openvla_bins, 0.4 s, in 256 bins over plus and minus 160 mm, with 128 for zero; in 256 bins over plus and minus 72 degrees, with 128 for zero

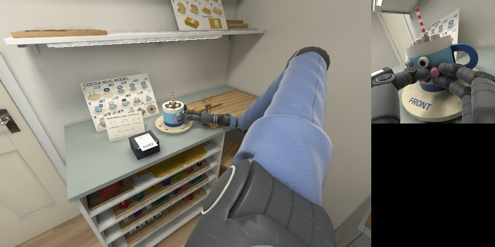R -11 -50 998, -97 -11 19, 21 -19 96, 11, tips 0 -19 158, 15 20 160, -15 10 159. Base. Head -60 32. Camera 561, 0 -85 -53

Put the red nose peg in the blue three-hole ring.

129 128 128 128 128 128 29 128 128 128 128 126 128 128 133 129 128 128 128 128 128
